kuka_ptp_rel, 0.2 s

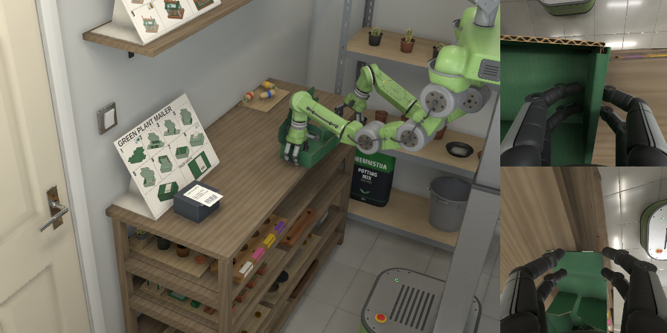R joints 10 -22 54 82 145 118 -34, 501 -245 37, 31 4 -95, -92 25 -29, 56, tips 18 -36 146, 18 36 146, -18 36 146, -18 -36 146. L joints -13 22 29 51 134 128 51, 590 79 13, 1 1 -100, 11 99 1, 16, tips 18 20 145, 18 -12 142, -18 -13 142, -18 18 145. Torso joints 741. Base. Camera -119 1998 1306, 36 -76 -55, -90 -44 2

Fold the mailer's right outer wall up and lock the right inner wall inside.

R: PTP_REL {A1 -1.74, A2 -4.51, A3 -5.65, A4 6.92, A5 1.30, A6 -12.94, A7 10.28}
L: PTP_REL {A1 0.05, A2 0.23, A3 -0.19, A4 -0.19, A5 0.13, A6 -0.18, A7 0.07}
L: GRIP(23.1)
L: SET_thumb({thumb_x 0.0, thumb_y 2.2, thumb_z 0.4})
L: SET_index({index_x 0.0, index_y -1.1, index_z 0.2})
L: SET_middle({middle_x 0.0, middle_y -2.1, middle_z 0.2})
L: SET_ring({ring_x 0.0, ring_y 2.2, ring_z 0.3})
SET_base({forward 0.0, left -0.3, turn_left -0.05})
